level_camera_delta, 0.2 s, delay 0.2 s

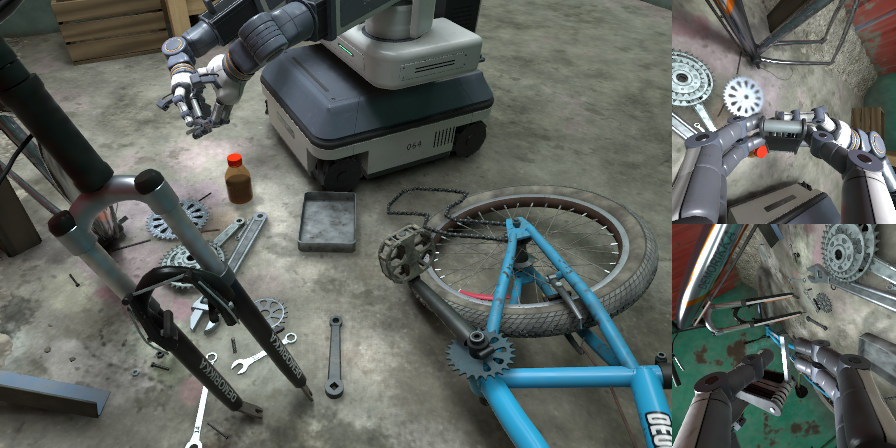R -317 542 950, 30 29 -91, 33 86 39, 21, tips 0 -19 145, 12 18 146, -12 19 147. L -283 476 910, -64 70 32, -39 -66 65, 36, tips 0 26 145, 12 -28 146, -12 -28 146. Camera 821, 0 66 75, 100 0 0

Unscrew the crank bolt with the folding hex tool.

R489489533500500500568t500462500i500538500m500537500 L506491473485507505485t500467485i500527491m500528490
